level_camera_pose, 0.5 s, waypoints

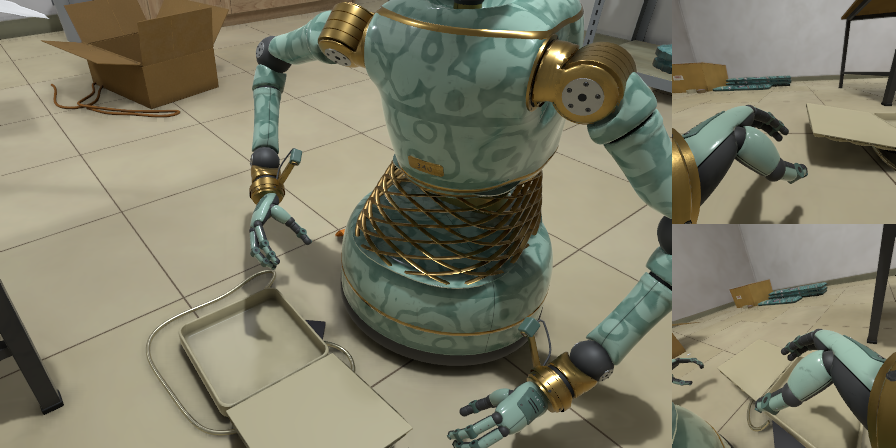R -79 530 680, 65 52 -56, -64 -4 -77, 68, tips 13 -1 104, 18 79 106, 3 80 105. L 179 638 418, -73 66 18, 45 26 86, 47, tips 13 -10 105, 17 -70 105, 3 -70 105. Camera 728, 0 57 82, 100 0 0
R480632420565552444436496423068t500500500i500500500m500500500 L545660355427566518545526586047t500500500i500500500m500500500

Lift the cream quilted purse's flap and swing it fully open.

R480633420565552444436496423068 L548639354428565523551528581047t500501500m500499500
